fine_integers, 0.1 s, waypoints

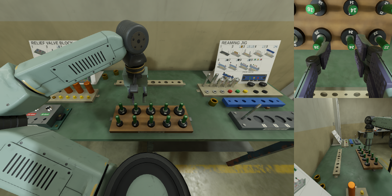R 541 40 154, 3 0 -100, 0 100 0, 41. Base. Head 0 46. Camera 236 0 476, 69 0 -72, 0 -100 0
54128,4009,15410,31,31130,-2,4064,0,0,0,9,8036

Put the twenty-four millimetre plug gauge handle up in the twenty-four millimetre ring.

48894,150,19036,3,31364,53,8467,-16,-1,-1,-82,8028
